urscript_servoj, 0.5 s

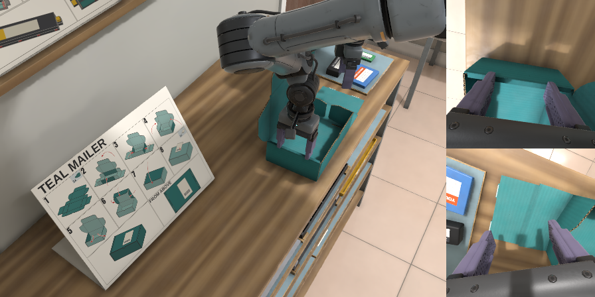R joints 27 52 -66 102 -63 -35 92, 312 -259 958, -2 7 -100, -48 87 7, 80. L joints 66 17 -124 95 -51 -26 77, 310 85 940, 0 0 -100, 100 2 0, 74. Torso joints 700. Base. Camera -25 941 1872, 38 -58 -72, -84 -55 -1
servoj([0.4667, 0.9122, -1.1539, 1.7792, -1.0967, -0.6135, 1.6132]) # right
rq_move(38) # right
servoj([1.1565, 0.2940, -2.1562, 1.6552, -0.8837, -0.4463, 1.3376]) # left
rq_move(55) # left
set_torso([0.700])
set_base([0.000, 0.000, 0.0000])

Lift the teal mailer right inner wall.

servoj([0.3972, 0.9219, -1.1394, 1.6778, -0.9540, -0.5638, 1.7195]) # right
servoj([1.1492, 0.2923, -2.1601, 1.6401, -0.8742, -0.4428, 1.3284]) # left
rq_move(54) # left
set_torso([0.698])
